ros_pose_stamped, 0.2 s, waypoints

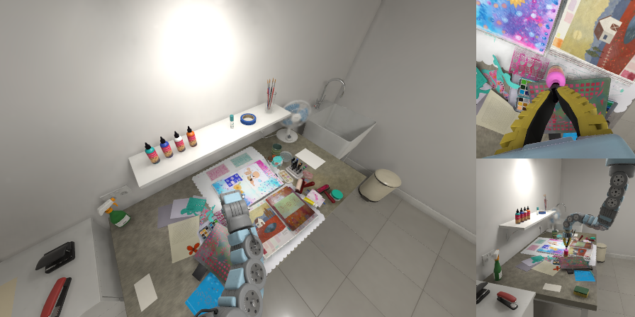R 441 368 148, -1 0 -100, 56 -83 0, 3. Base. Camera 267 64 1027, 40 54 -74, 81 -59 0
pose: {position: {x: 0.4405, y: 0.3681, z: 0.1479}, orientation: {x: 0.956, y: 0.295, z: -0.005, w: 0.001}}
gripper: {position: 0.0031}
base: {forward: 0.0000, left: 0.0000, turn_left: 0.000}

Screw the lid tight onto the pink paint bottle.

pose: {position: {x: 0.4433, y: 0.3686, z: 0.1379}, orientation: {x: 0.957, y: 0.290, z: 0.000, w: 0.000}}
gripper: {position: 0.0003}
base: {forward: 0.0004, left: 0.0000, turn_left: 0.000}
